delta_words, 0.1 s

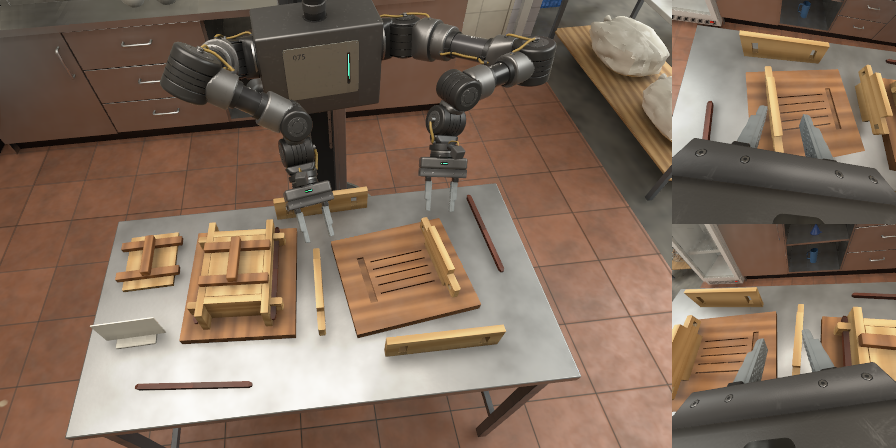R -70 848 602, 24 60 -76, -94 -6 -34, 50. L 232 848 682, -6 71 -70, -100 0 8, 47. Base. Camera 1849, -3 80 60, 100 3 0

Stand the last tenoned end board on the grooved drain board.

R left 5 down 48 near 31 tipaway 4 cw 9 tipright 1 close 3 L right 0 B500500500
